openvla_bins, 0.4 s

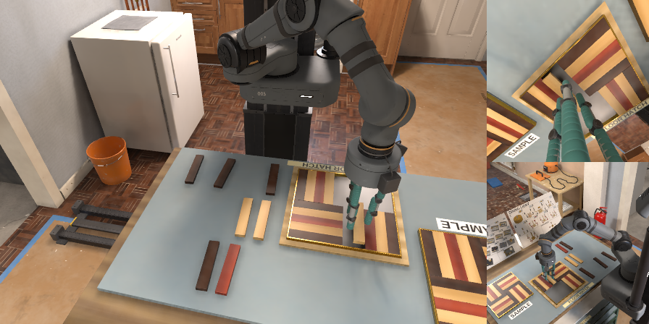R 261 127 794, 3 77 64, -97 -12 20, 35. Base. Camera 667, -4 -77 -64

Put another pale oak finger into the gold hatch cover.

130 137 131 128 128 128 51 128 128 128
